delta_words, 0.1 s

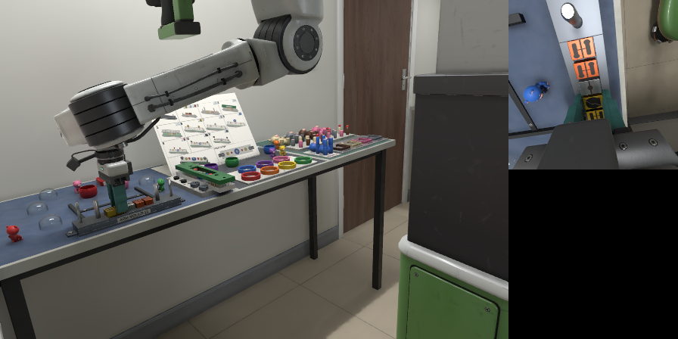R -382 330 895, 0 100 0, 63 0 -77, 29. Base. Camera 1171, -2 27 96, 100 7 0

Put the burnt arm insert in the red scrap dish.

R up 6 close 29
